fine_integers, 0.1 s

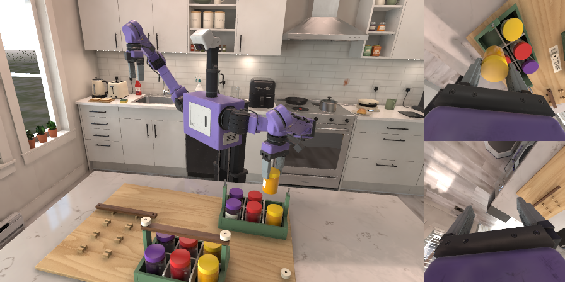R 386 -174 1403, 0 0 -100, 0 100 0, 94. L 185 552 1125, 0 -1 -100, 100 -9 0, 55. Base. Camera 867 1063 1564, -57 -74 -36, -79 61 2
38572,-17376,140256,-46,31394,0,9400,18508,55210,112496,23100,21203,-34,5465,0,0,0

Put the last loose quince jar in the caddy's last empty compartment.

38613,-17454,140224,-43,31393,5,9400,17246,56965,109180,23152,21243,-5,4465,4,0,3
